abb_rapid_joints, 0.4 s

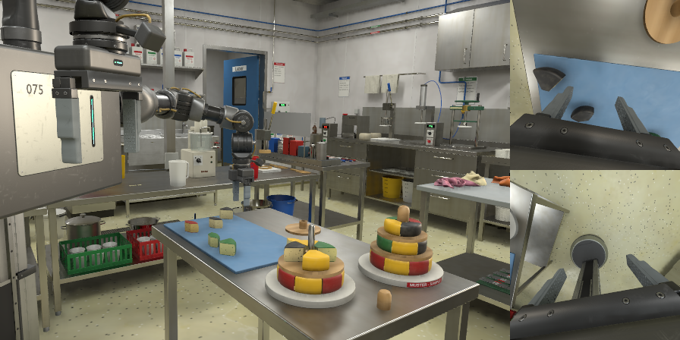R joints 133 30 -92 136 -75 40 -159, 346 -171 383, 0 0 -100, 0 -100 0, 110. L joints 84 101 -98 78 -77 4 -68, 224 758 102, 0 -1 -100, 70 -72 1, 78. Torso joints 795. Base. Camera 680 -618 439, -28 95 -15, 96 29 2
T_ROB_R: MoveAbsJ [133.5,29.9,-91.6,135.6,-74.6,40.3,-159.1], vmax, fine, tool0;
T_ROB_R: g_MoveTo 110.0;
T_ROB_L: MoveAbsJ [83.8,100.6,-98.1,78.3,-76.5,4.5,-67.8], vmax, fine, tool0;
T_ROB_L: g_MoveTo 77.5;
Set_torso [795.4];
Set_base [0.0,0.0,0.0];

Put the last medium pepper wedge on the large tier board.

T_ROB_R: MoveAbsJ [133.2,29.9,-91.4,135.6,-74.8,40.1,-159.2], vmax, fine, tool0;
T_ROB_L: MoveAbsJ [70.7,99.7,-98.4,59.3,-67.6,16.5,-88.2], vmax, fine, tool0;
